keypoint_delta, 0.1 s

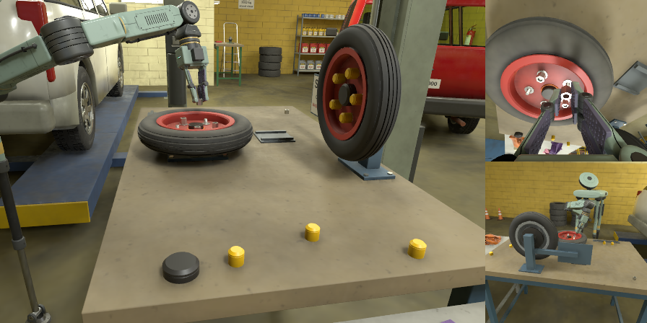R -128 205 1094, 19 94 -28, 82 0 58, 16. Base. Camera 357, 1 35 93, 100 -3 0

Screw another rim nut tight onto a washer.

R511517484511499504499499501 B500500500
